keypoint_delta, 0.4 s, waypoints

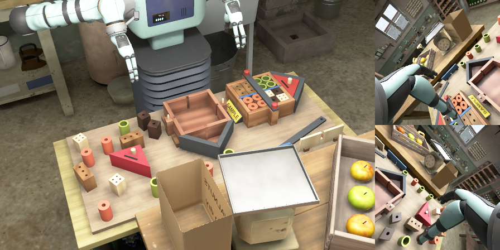R -211 793 1084, 1 100 1, 36 1 -93, 81, tips 13 -10 103, 18 89 104, 3 90 105. L 116 755 1186, 1 100 1, -36 0 93, 81, tips 13 10 103, 18 -89 104, 3 -90 105. Base. Camera 1107, -3 69 72, 100 4 0

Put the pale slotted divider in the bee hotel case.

R509496507498500498498500498 L511500507498500498498500498 B504485513
